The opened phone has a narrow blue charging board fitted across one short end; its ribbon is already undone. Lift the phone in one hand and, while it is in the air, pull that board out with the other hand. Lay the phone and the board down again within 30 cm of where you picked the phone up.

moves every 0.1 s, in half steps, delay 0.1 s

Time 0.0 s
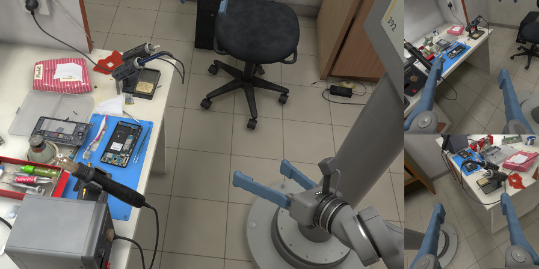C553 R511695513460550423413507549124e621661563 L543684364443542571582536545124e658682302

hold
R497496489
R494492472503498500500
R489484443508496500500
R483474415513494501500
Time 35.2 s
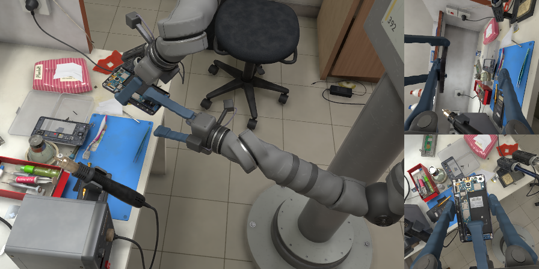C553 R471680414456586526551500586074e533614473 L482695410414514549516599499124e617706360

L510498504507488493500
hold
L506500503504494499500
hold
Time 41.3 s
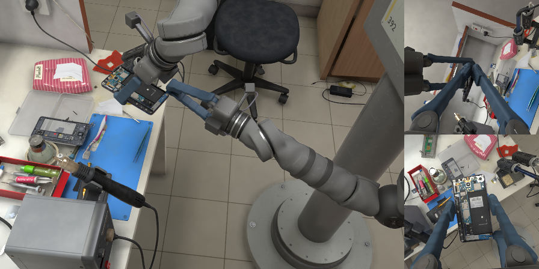C553 R471680415456586527551500586074e533614473 L492679418414492551500599517000e624707358

hold
L506490506
L511480508
L521476504499500496500
L530478490497500494500
L545486466494500489500
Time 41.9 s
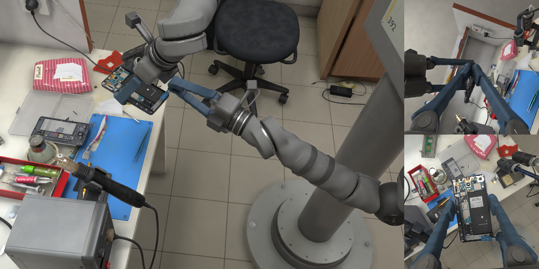C553 R471680415456586527551500586074e533614473 L494677419414493551501599516000e626708361

L555496442493500484500
L542514424492498477500
L523536415489498472500
L499556411486498466500
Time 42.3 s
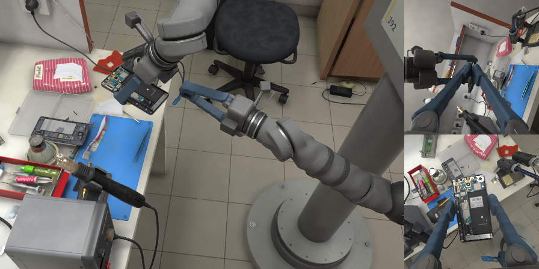C553 R471680415456586527551500586074e533614473 L501677410414502551510599513000e632708358

L483568410483498463500
R499504499500494500500 L474570412483498463500
R496510499500486500500e500498514 L472570418484498465500
R492518500500476500500e497496525 L473562436486498466500
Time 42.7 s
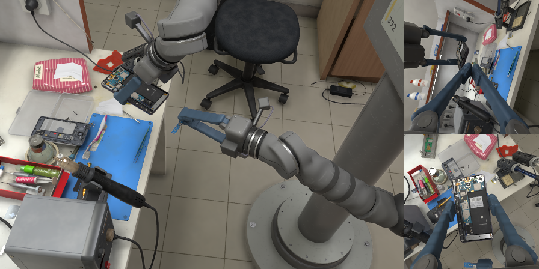C553 R471680415455586526549500587074e533614474 L499688395417525549531595504000e628707349

R489524500500468500500e497492534 L476554456487498470500
R489530500499460499500e497494542 L476548473489498472500
R487534499499454499500e497504548 L477544483489498475500
R486536500500452500500 L477542486489498475500
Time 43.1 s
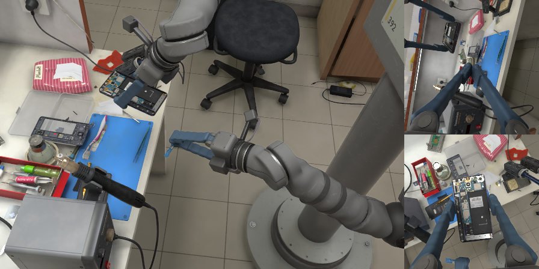C553 R469684415451586516531500595074e532613480 L495696389421541546545589498000e621705345

R486538500500450500500 L477542489489498475500
R484538499500452500500 L477542489489498475500
R486538497500452500500 L477542489489500475500
R486538497499452501500 L477540489489500475500
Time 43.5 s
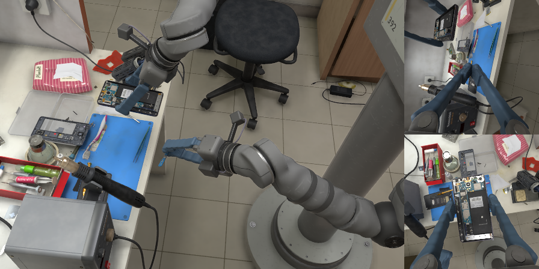C553 R467690414449586505508499600074e532617487 L492702387427552543556583494000e613703344

R487538499499450501500 L477540489489500475500
R487538499497450500500 L477540489489498475500
R487536499499450499500 L480540489489498475500
R487536499500452500500 L482538490490498476500
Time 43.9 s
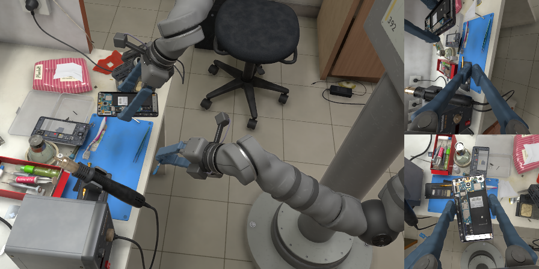C553 R464697414450586489478500598074e533623494 L488709385436566539568573489000e605700344

R486536500500452500500 L483532492492498480500
R489538500499452501500 L489522494494500486500
R487536499499450501500
R489538500499450501500
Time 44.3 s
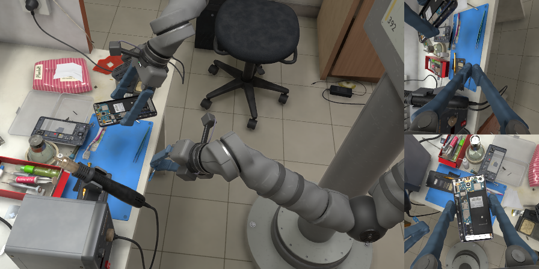C553 R463702414454586478456500590074e534627499 L486713384441573536574566487000e599697345

R487536499500450500500
R489538500500452500500
R487536499500452500500
R489536500499452501500
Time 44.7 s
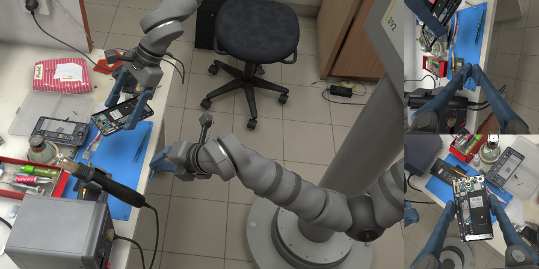C553 R461708414462586466434500575074e535632500 L486714384442573536574565487000e599697345

R489538500500450500500
R489538500500450500500
R489538500500450500500
R489538500499454501500
